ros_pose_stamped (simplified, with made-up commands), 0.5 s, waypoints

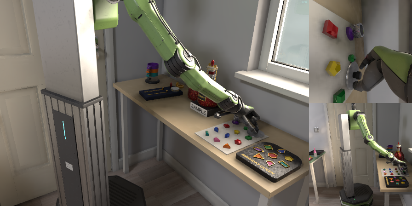R 370 -654 790, 8 -68 -73, 99 12 0, 25, tips 15 19 125, 15 75 125, 6 43 74, -10 40 66. Base. Camera -770 -859 1378, 76 51 -41, 56 -83 2
pose: {position: {x: 0.3701, y: -0.6535, z: 0.7903}, orientation: {x: 0.618, y: 0.694, z: -0.245, w: 0.277}}
gripper: {position: 0.0252}
thumb: {thumb_x: 0.0151, thumb_y: 0.0189, thumb_z: 0.1246}
index: {index_x: 0.0152, index_y: 0.0746, index_z: 0.1253}
middle: {middle_x: 0.0062, middle_y: 0.0434, middle_z: 0.0742}
ring: {ring_x: -0.0098, ring_y: 0.0401, ring_z: 0.0660}
base: {forward: 0.0000, left: 0.0000, turn_left: 0.000}

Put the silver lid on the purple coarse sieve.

pose: {position: {x: 0.3696, y: -0.6553, z: 0.7907}, orientation: {x: 0.618, y: 0.694, z: -0.246, w: 0.276}}
gripper: {position: 0.0255}
thumb: {thumb_x: 0.0150, thumb_y: 0.0187, thumb_z: 0.1246}
index: {index_x: 0.0151, index_y: 0.0746, index_z: 0.1253}
middle: {middle_x: 0.0064, middle_y: 0.0433, middle_z: 0.0737}
ring: {ring_x: -0.0098, ring_y: 0.0401, ring_z: 0.0666}
